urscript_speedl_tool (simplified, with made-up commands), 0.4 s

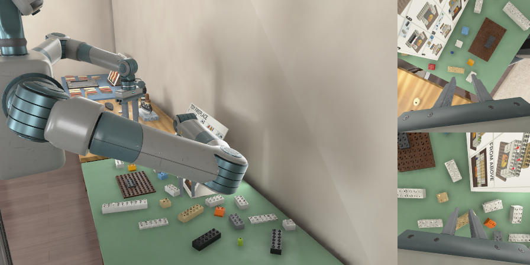R -43 611 1064, 0 100 0, 99 0 10, 29. L -302 476 1430, 0 100 0, -51 0 -86, 48. Base. Camera 675, 0 34 94, 100 0 0

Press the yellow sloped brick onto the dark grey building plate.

right: speedl(in_tool([-0.149, 0.178, -0.007, -0.01, -0.02, 0.22]), a=5)
right: rq_move(196)
left: speedl(in_tool([0.030, 0.048, 0.141, -0.02, 0.01, 0.73]), a=5)
left: rq_move(159)
set_base([0.000, 0.000, 0.000])
